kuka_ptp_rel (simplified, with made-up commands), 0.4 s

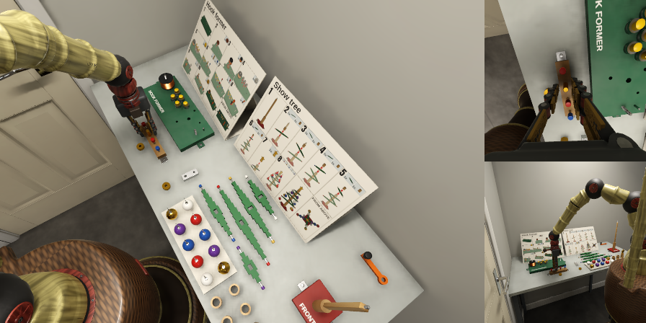R joints -38 20 39 84 0 37 145, 484 354 55, 0 0 -100, 96 -29 0, 28. Torso joints 244. Base. Camera 350 -272 877, 32 33 -89, 73 -69 1

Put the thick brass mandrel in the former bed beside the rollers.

PTP_REL {A1 0.03, A2 0.29, A3 0.09, A4 -0.14, A5 0.00, A6 -0.22, A7 -0.03}
GRIP(0.0)
